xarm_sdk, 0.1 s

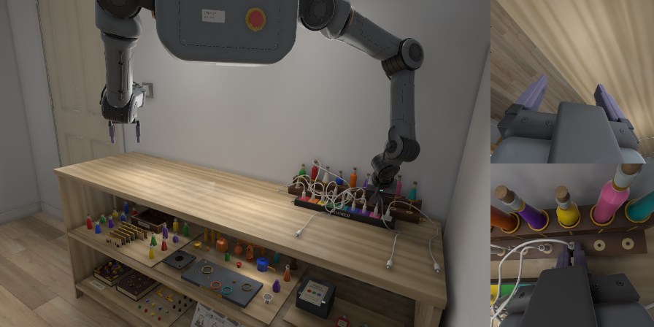R 94 -604 50, 46 -35 -82, -61 -79 0, 10. L 544 347 206, 0 0 -100, 0 -100 0, 94. Base. Camera -800 120 479, 94 -22 -28, -21 -98 3
right.set_servo_cartesian([93.7, -604.1, 50.2, 179.8, -35.2, -37.4])
right.set_gripper_position(95)
left.set_servo_cartesian([544.0, 347.2, 206.1, -180.0, 0.0, 0.0])
left.set_gripper_position(850)
base.move(0.0, 0.0, 0.0)

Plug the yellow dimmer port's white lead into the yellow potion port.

right.set_servo_cartesian([94.4, -603.5, 50.2, 179.9, -35.2, -37.4])
right.set_gripper_position(212)
left.set_servo_cartesian([544.1, 347.3, 206.0, -180.0, 0.0, 0.0])
